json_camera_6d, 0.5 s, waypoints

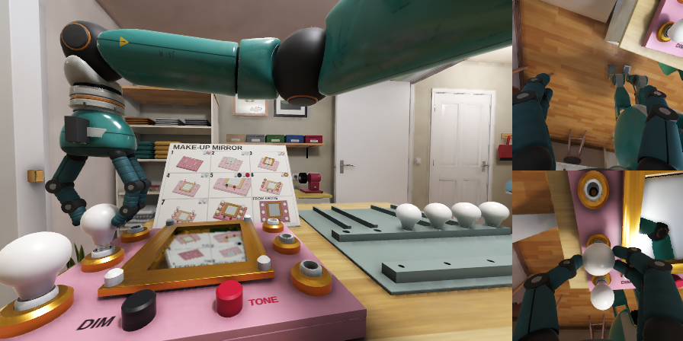R -229 65 254, 0 100 3, 99 0 13, 40, tips 0 -29 145, 12 28 146, -12 29 147. L -358 -41 13, 0 100 3, 94 -1 34, 126, tips 0 75 145, 12 -74 147, -12 -74 147. Base. Head -20 2. Camera 177, 0 -100 -3
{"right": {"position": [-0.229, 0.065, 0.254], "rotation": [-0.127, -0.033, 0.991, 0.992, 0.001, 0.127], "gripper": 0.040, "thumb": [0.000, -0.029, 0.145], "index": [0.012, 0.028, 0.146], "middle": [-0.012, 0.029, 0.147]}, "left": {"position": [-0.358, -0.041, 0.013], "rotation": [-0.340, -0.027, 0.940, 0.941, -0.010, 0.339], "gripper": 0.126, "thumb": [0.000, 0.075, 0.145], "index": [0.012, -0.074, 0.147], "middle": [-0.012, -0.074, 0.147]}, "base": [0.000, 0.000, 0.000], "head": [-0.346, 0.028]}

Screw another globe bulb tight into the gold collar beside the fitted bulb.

{"right": {"position": [-0.229, 0.066, 0.254], "rotation": [0.802, -0.011, 0.598, 0.598, 0.023, -0.801], "gripper": 0.025, "thumb": [0.000, -0.015, 0.141], "index": [0.012, 0.018, 0.144], "middle": [-0.012, 0.018, 0.144]}, "left": {"position": [-0.358, -0.041, 0.013], "rotation": [-0.340, -0.027, 0.940, 0.941, -0.010, 0.340], "gripper": 0.126, "thumb": [0.000, 0.075, 0.145], "index": [0.012, -0.074, 0.147], "middle": [-0.012, -0.074, 0.147]}, "base": [0.000, 0.000, 0.000], "head": [-0.346, 0.029]}
